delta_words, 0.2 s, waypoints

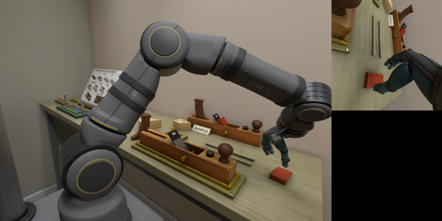R 326 255 446, 28 96 1, -9 2 100, 53, tips 12 6 105, 18 72 106, 3 72 105. Base. Camera 335, 1 27 96, 100 -3 0

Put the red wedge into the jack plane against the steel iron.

R right 13 down 18 tipaway 2 ccw 22 tipright 2 open 1t500500500i500500500m500500500
